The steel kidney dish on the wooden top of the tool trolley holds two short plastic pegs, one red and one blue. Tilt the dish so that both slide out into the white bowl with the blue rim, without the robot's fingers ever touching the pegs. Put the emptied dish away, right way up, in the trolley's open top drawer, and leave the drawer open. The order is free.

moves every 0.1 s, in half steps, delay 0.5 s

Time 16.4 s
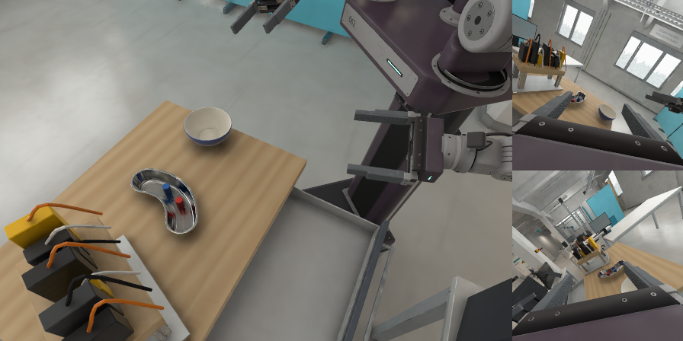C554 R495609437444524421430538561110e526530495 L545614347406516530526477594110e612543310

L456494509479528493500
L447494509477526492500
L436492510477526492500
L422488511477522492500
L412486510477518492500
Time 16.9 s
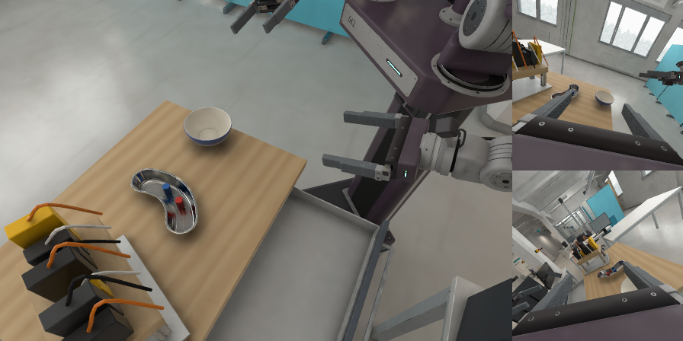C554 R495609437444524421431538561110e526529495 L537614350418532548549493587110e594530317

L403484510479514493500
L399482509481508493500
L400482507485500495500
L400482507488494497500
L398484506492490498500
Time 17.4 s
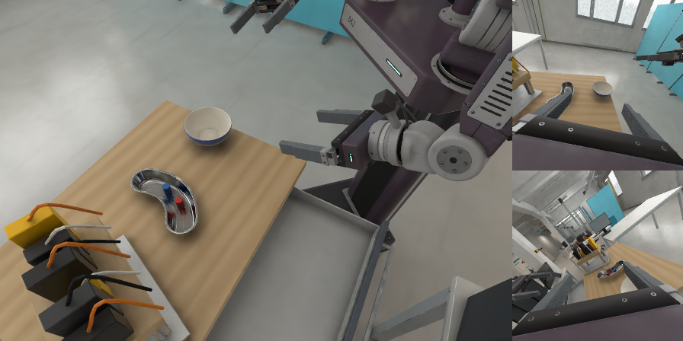C554 R495609437444524421431538561110e526529495 L519612352435549558569505573110e578520331

L397486508494488499500
L397490508498486499500
L396494507500482500500
L395500509502480501500
L397506510504478502500
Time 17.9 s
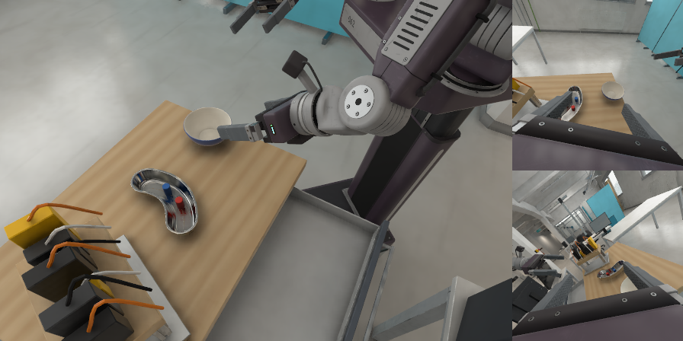C554 R495609437444524421431538561110e526529495 L491608355441561553572510568110e566518344

L400520511508476502500
L404534513511476501500
L421544514510478498500
L446548513511480496500
L473538505508486497500
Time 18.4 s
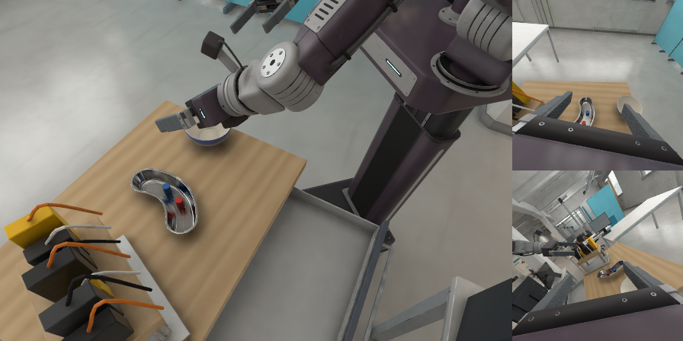C554 R495609437444524421431538561110e526529495 L462606358436563544563509577110e554526350

L494518499
hold
hold
L503500497500498500500
hold
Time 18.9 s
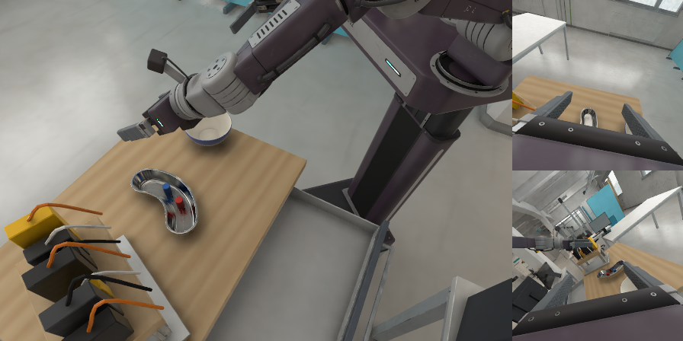C554 R494609437444524421431538561110e526529495 L441616362431561538548500588110e542542354

L503502499
R503504499e498506499 L503506499e500508500
R503514499e498516499 L503514499e500518500
R503524499e501526498 L503524499e500528500
R503534499e501536498 L503534499e500538500
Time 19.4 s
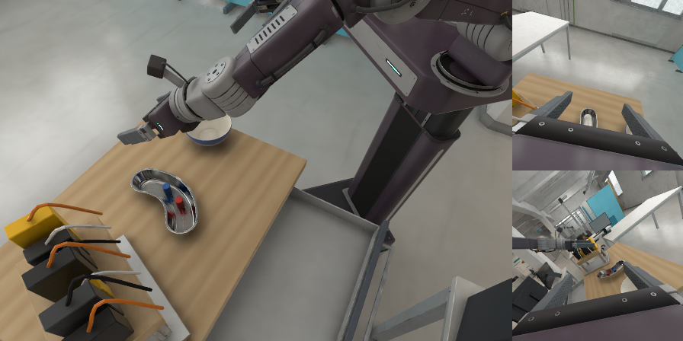C554 R495609437444524421431538561110e526529495 L441617362430561537546500589110e541544355

R503542499e498544499 L503542499e500544500
R503550499e495554502 L503550499e498548499
R503548499e495552502 L503548499e498548499
R502542501e497544501 L503540499e500544500
R502540501e500540500 L504538500e500540500
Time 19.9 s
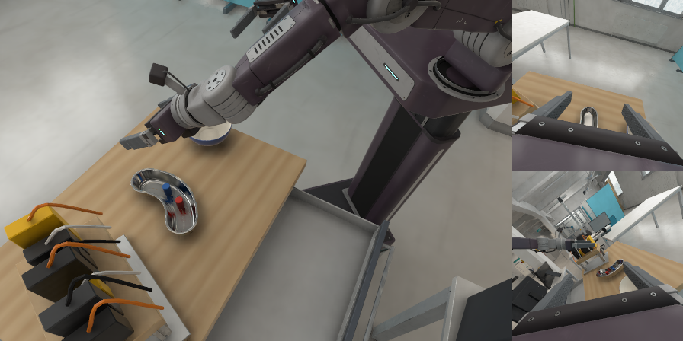C554 R495613437444524421431538561110e526533495 L441622362430561537546500589110e541548355

R503540499e498542499 L504538500e500542500
R503538499e501540498 L503536499e500542500
R503538499e501540498 L503538499e500544500
R503540499e500542500 L502542501e500544500
R503540499e500540500 L502540501e500542500
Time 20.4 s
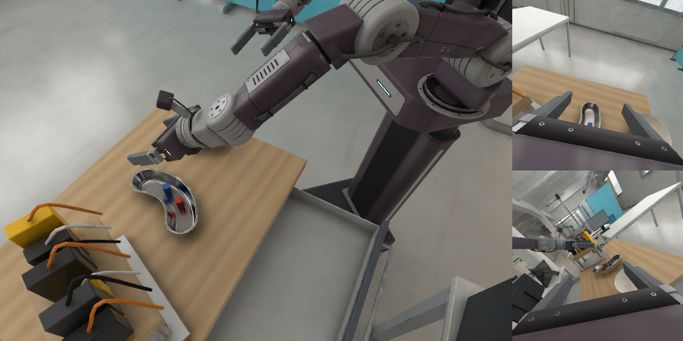C554 R494626437444524421430538561110e525546496 L441635362430561537546500589110e541560355

R503540499e500542500 L503540499e500542500
R503538499e501540498 L503536499e500542500
R503538499e501540498 L503538499e500542500
R502540501e500540500 L503538499e500542500
R502540501e500542500 L503540499e500542500
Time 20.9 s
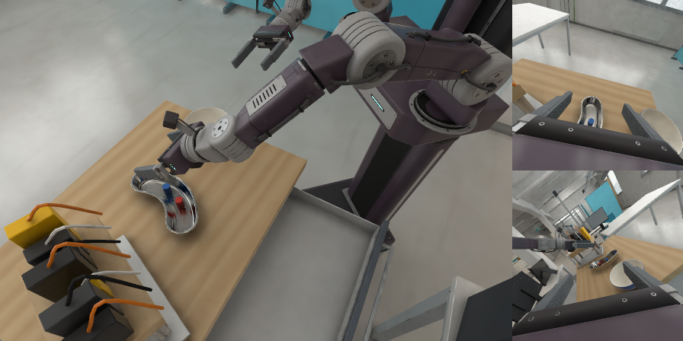C554 R495637437444524421431538561110e525557496 L441646362430561537546500589110e541571355

R503538499e501540498 L502538501e500542500
R503540499e500542500 L502540501e500544500
R503540499e500542500 L503538499e500542500
R503540499e500542500 L504540500e500542500
R503538499e501540498 L504538500e500542500
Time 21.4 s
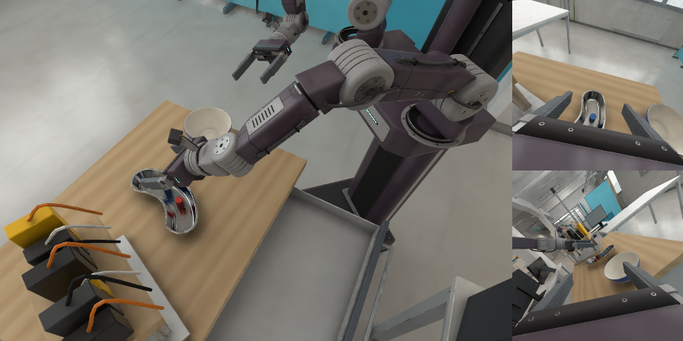C554 R495648437444524421430538561110e525568496 L441657362430561537546500589110e541582355

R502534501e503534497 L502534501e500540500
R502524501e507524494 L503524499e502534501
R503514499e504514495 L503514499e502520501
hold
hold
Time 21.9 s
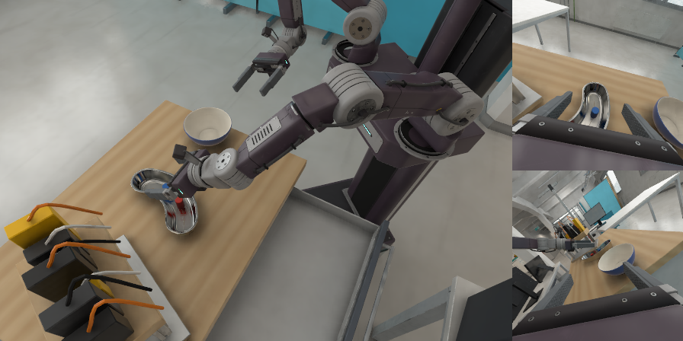C554 R495660437444524421430538561110e525579496 L441668362430561537546500589110e541593355

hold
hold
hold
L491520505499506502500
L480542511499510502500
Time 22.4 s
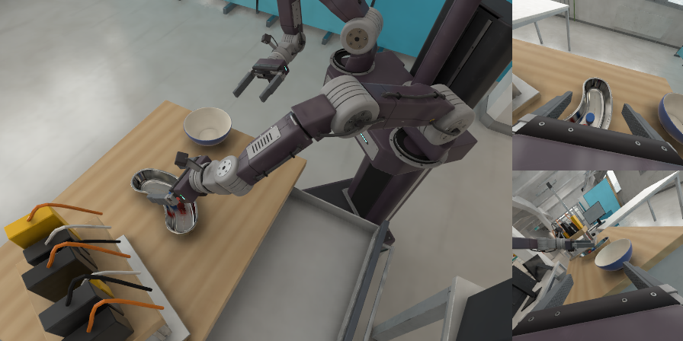C554 R495664437444524421431538561110e526585495 L441673362430561537546500589110e542600355

L471548515
L468542516
L474532514
L483520512
L493508506
hold
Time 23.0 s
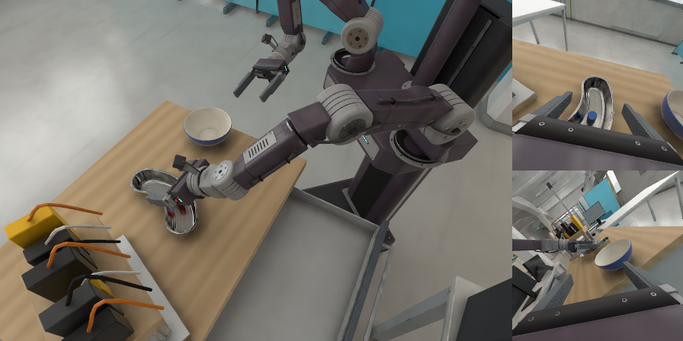C554 R495664437444524421431538561110e526585495 L439677363431561539549500587110e539607354

L500498500
hold
hold
hold
hold
